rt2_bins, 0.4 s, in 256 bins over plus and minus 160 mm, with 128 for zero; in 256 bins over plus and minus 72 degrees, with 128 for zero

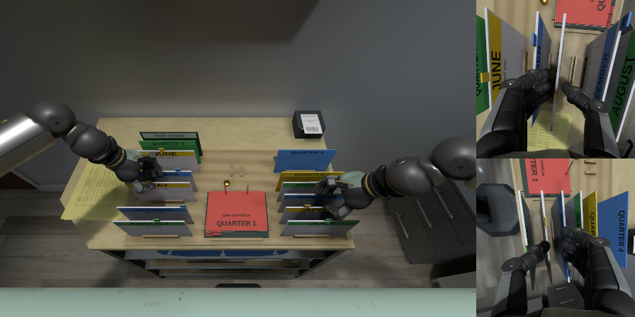R 399 -250 206, 23 35 -91, 97 -2 24, 17, tips 0 -18 144, 23 16 147, 0 16 146, -23 16 146. L 475 272 174, 11 -29 -95, -99 -4 -10, 17, tips 0 18 145, 23 -16 147, 0 -16 146, -23 -16 147. Base. Head 0 55. Camera 126 0 793, 57 0 -82, 0 -100 0

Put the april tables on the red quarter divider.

0 121 109 111 123 140 125 222 128 128 128 128 128 128 128 128 128 128 128 128 128 128 128 128 128 128 221 128 128 128 128 128 128 128 128 128 128 128 128 128 128 128 128 128
